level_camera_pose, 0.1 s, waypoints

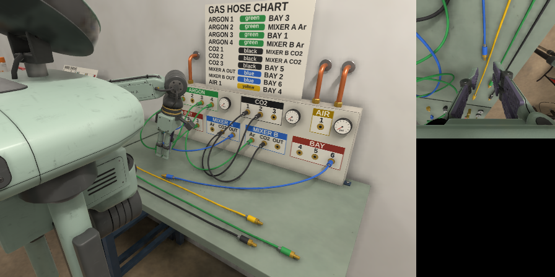R -151 402 797, -21 97 8, -34 0 -94, 30. Base. Camera 519, 0 41 91, 100 1 0
R462601449479597508466500406030 B500500500

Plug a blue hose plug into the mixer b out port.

R466622449479597508466500406024 B501500500
